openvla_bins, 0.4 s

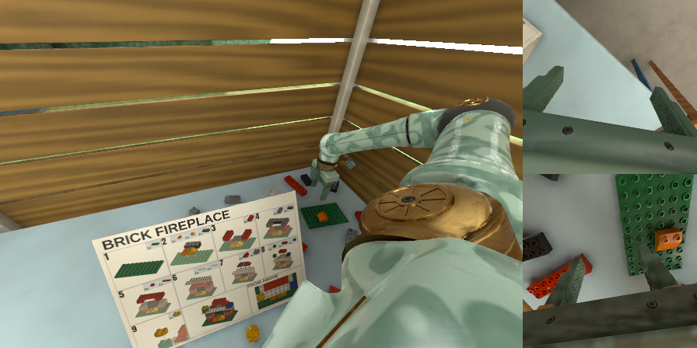R 228 66 696, -1 77 64, 23 63 -74, 66. L -383 315 92, -1 76 64, -66 48 -57, 110. Base. Head -48 40. Camera 1310, 0 -77 -64

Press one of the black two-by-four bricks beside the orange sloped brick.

125 85 181 128 122 123 185 128 128 128 128 128 128 255 128 128 128 128 128
